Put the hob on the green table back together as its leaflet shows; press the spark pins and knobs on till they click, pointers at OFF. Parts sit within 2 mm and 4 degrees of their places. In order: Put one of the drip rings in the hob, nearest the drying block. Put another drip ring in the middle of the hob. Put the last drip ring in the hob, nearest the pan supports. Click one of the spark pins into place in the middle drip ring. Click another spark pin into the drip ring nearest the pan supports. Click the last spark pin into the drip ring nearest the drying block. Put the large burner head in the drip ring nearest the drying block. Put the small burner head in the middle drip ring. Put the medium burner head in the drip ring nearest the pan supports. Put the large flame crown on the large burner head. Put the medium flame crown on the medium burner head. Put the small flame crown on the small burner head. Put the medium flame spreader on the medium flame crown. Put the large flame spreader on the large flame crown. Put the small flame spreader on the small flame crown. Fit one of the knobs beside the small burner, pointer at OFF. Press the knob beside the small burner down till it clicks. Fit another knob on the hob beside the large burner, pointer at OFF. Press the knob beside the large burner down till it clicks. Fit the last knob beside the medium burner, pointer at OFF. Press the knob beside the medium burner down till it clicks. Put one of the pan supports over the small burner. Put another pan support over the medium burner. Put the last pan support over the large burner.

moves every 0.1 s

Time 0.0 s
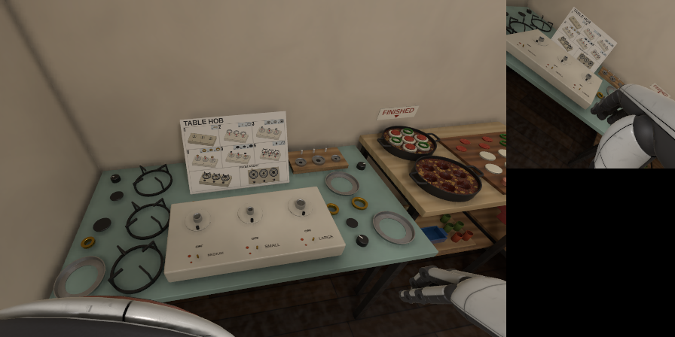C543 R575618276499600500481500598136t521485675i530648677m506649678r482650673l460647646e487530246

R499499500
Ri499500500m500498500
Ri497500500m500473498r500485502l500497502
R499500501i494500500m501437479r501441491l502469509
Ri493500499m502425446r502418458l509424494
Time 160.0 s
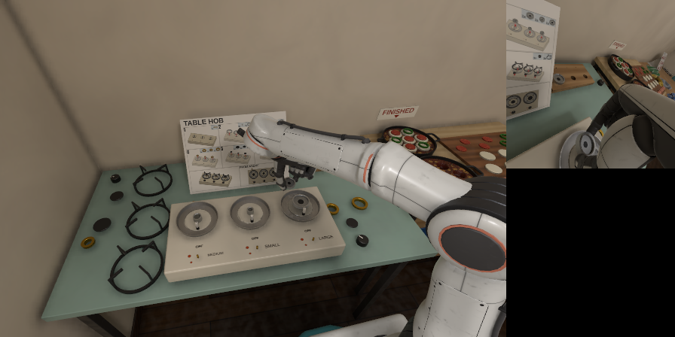C543 R528648396504600498578498562020t522537676i521594678m509564589r486561579l469559572e571566296

R451504474489510495500
R454506475490509496500
R457507476491508497500t500515497
R464508480492506498500
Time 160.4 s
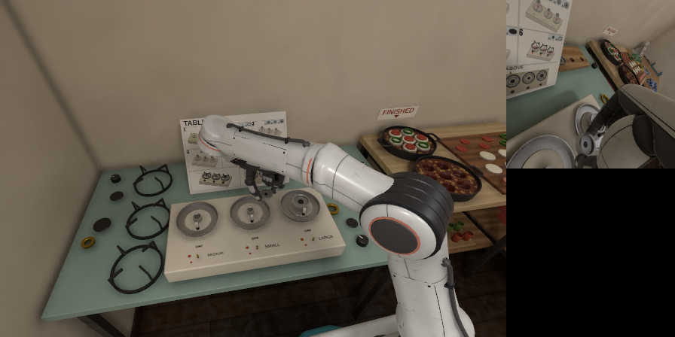C543 R509650385510598485586499550020t521537676i521594678m509564589r486561579l469559572e554574306

R472509484493505499500
R481511488495504499500
R490510493496502500500
R496506496
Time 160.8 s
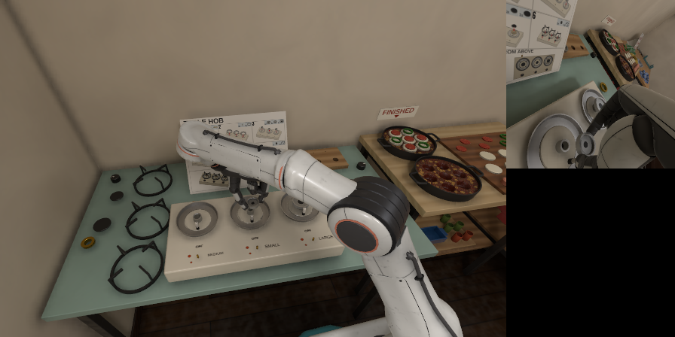C543 R500654380512597478589499545020t521537677i521594678m509564589r486561579l469559572e546581311

hold
hold
hold
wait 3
R502499500
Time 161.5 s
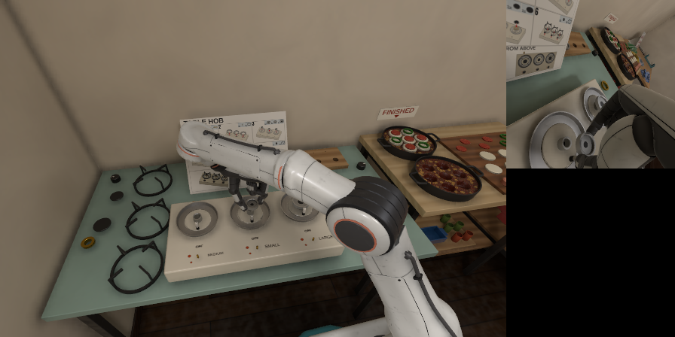C543 R499655379511597477589501545020t521537677i521594678m509564589r486561579l469559572e546581311

hold
hold
hold
R499502503
R497506506501500500500
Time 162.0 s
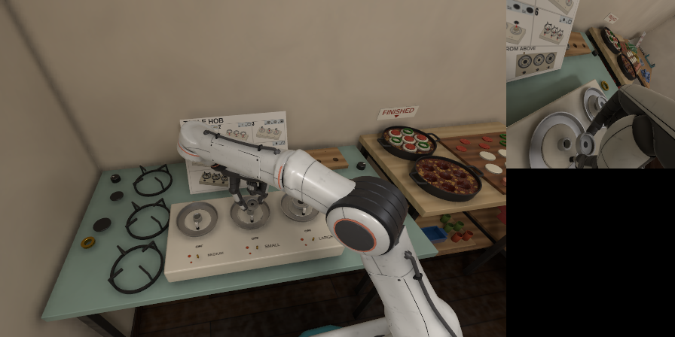C543 R499655380511597477589501545020t521537677i521594678m509564589r486561579l469559572e546581311

R496509507
R497509505501500501500
R500508503
R501507500
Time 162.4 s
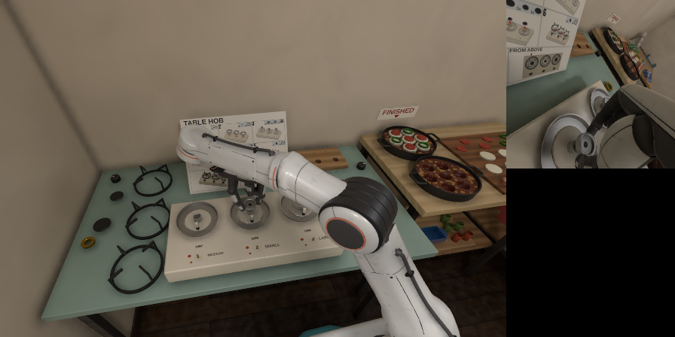C543 R498659383511597478589501545020t521537677i521594678m509564589r486561579l469559572e544583313

R501507499
R501506499
R501506500
R501505500
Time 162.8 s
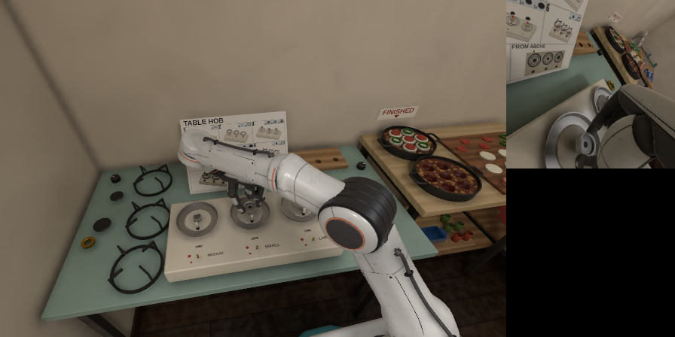C543 R498663383510597478589501545020t521537677i521594678m509564589r486561579l469559572e544583313

R501503499
hold
hold
Rt501508498i501493498
R501498499t500499500i500499500
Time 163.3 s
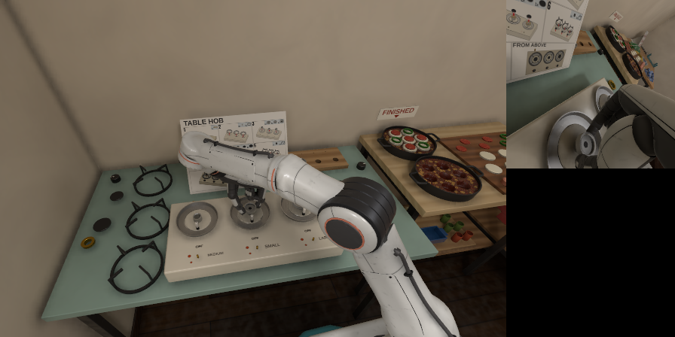C543 R498664383510597478589501545020t521537677i521594678m509564589r486561579l469559572e544583313

Ri500501500
Rt500499500i500501500
Rt500498500i500502500
Rt500497500i500502500
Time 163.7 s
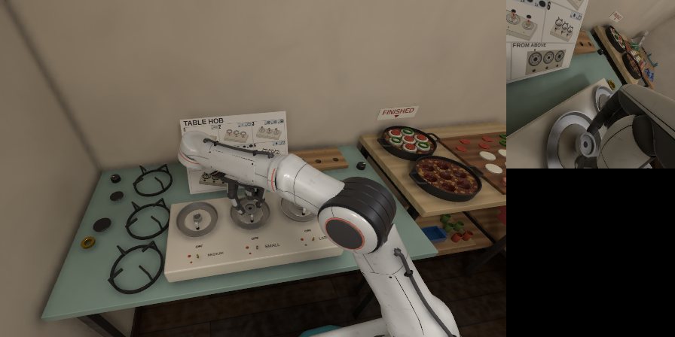C543 R498663383510597478589501545025t520535677i521597678m509564589r486561579l469559572e544583313

Rt500494500i500506500m500498506r500498505l501498505
Rm500497510l500498504
Rt501497500m500497511r500497509l501497508
Rm499500509r500499506l501499504
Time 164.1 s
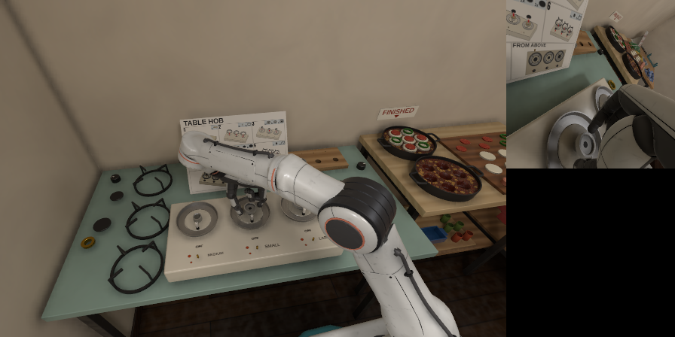C543 R498663383510597478589501545030t521530677i521603678m509561600r486558587l469556579e544583313

Rm499502505r500500505
Rm500501503r500500503l500500502
Rm500500502r500500503
Rm500500502r500500503l500500502
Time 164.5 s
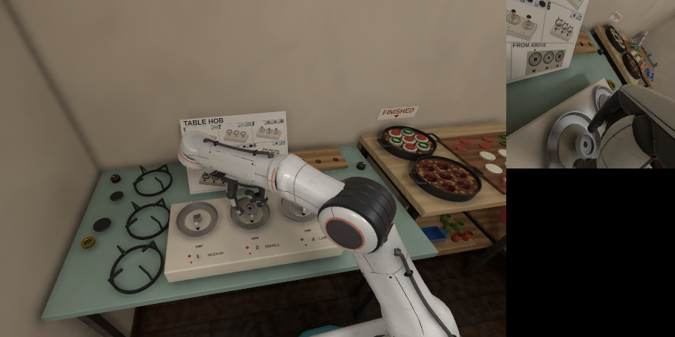C543 R498663383510597478589501545031t521529677i521603678m509561604r486558592l469556582e544583313

R501495500r500499502l501500502
R501489500l501500502
R502485499502500501500r500499501l501500502
R502485498504500502500
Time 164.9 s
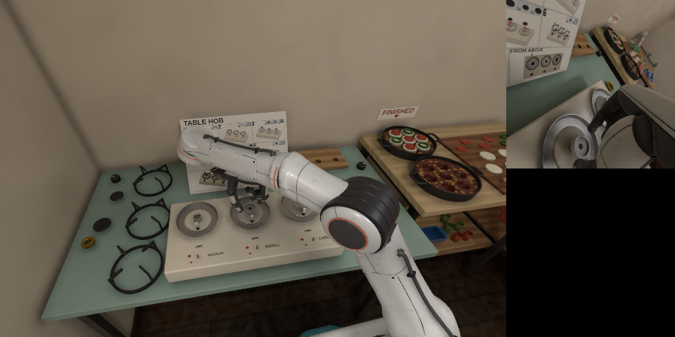C543 R498659383509598480589501545032t521529677i521603678m509562605r486557594l470556584e544582313

R502487498507500503500l500499501
R502491498509500504500
R504494499510500505500
R505496500509500504500
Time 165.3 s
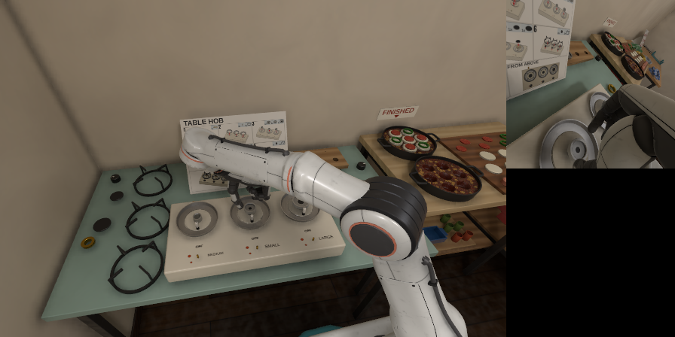C543 R498656384503600493589500545032t521529677i521603678m509562605r486557594l470555585e550577307

R504498501507500503500
R503499500506500503500
hold
hold
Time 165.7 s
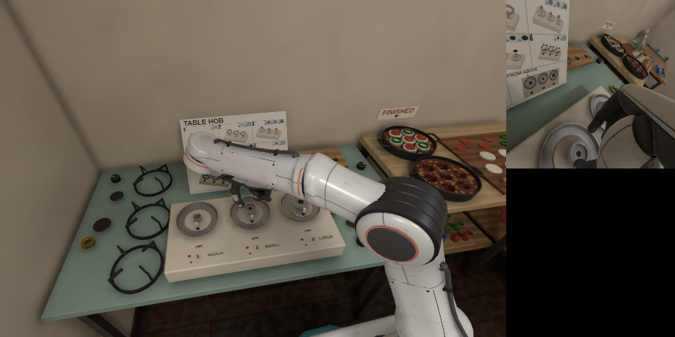C543 R499656384500600500589500545032t521529677i521603678m509562605r486557594l470555585e553574303

hold
Ri500501500
Rt500493501i501509502m499501509
Rt500479503i503519503m498507535
Rt500467501i507531501m497541563
